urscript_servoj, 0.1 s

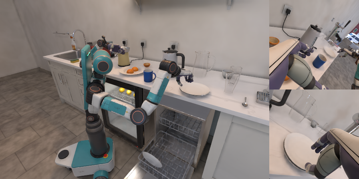R joints 88 37 -22 91 58 -89 6, 694 -234 826, 31 14 -94, 87 36 34, 39, tips 15 21 122, 21 76 124, 4 74 123, -13 75 119, -27 76 107. L joints 108 124 -35 133 151 -57 67, 281 251 953, 20 -92 -33, -97 -22 3, 93, tips 15 10 122, 21 -103 119, 4 -105 123, -13 -106 119, -28 -102 98. Torso joints 167. Camera 286 -1034 1232, 9 88 -47, 99 -12 -5
servoj([1.5337, 0.6437, -0.3861, 1.5883, 1.0205, -1.5527, 0.1078]) # right
rq_move(149) # right
set_thumb([0.015, 0.021, 0.122]) # right
set_index([0.021, 0.076, 0.124]) # right
set_middle([0.004, 0.074, 0.123]) # right
set_ring([-0.013, 0.075, 0.119]) # right
set_little([-0.027, 0.076, 0.107]) # right
servoj([1.8831, 2.1556, -0.6129, 2.3256, 2.6306, -0.9938, 1.1757]) # left
rq_move(0) # left
set_thumb([0.015, 0.010, 0.122]) # left
set_index([0.021, -0.103, 0.119]) # left
set_middle([0.004, -0.105, 0.123]) # left
set_ring([-0.013, -0.106, 0.119]) # left
set_little([-0.028, -0.102, 0.098]) # left
set_torso([0.167])

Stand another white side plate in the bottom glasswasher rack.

servoj([1.5289, 0.6450, -0.3844, 1.5917, 1.0189, -1.5482, 0.1074]) # right
set_index([0.021, 0.076, 0.123]) # right
set_little([-0.027, 0.076, 0.108]) # right
servoj([1.8839, 2.1555, -0.6140, 2.3252, 2.6310, -0.9944, 1.1749]) # left
